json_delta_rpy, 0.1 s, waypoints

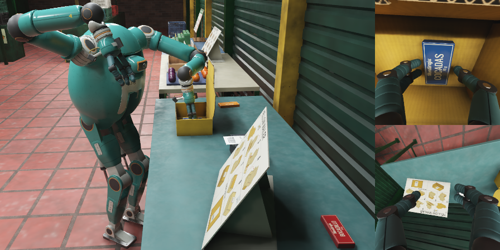R 464 -484 1134, 47 1 -88, -33 93 -17, 67, tips 0 -43 146, 12 41 147, -12 41 147. L 434 66 806, 14 8 -99, -51 86 0, 63, tips 0 41 146, 12 -40 146, -12 -40 147. Base. Camera 1156 -1346 1410, -44 82 -37, 88 47 -1

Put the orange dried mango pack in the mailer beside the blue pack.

{"right": {"thumb": {"thumb_x": 0.0, "thumb_y": 0.2, "thumb_z": 0.0}, "index": {"index_x": 0.0, "index_y": 0.4, "index_z": 0.0}, "middle": {"middle_x": 0.0, "middle_y": 0.1, "middle_z": 0.7}}, "left": {"position": {"x": -0.1, "y": 0.5, "z": 31.5}, "rotation": {"roll": 0.0, "pitch": -0.2, "yaw": -0.3}, "grip": 0.51, "thumb": {"thumb_x": 0.0, "thumb_y": 0.3, "thumb_z": 0.0}, "index": {"index_x": 0.0, "index_y": -0.5, "index_z": -0.1}, "middle": {"middle_x": 0.0, "middle_y": -0.4, "middle_z": 0.0}}, "base": {"forward": 0.0, "left": -0.1, "turn_left": 0.0}}
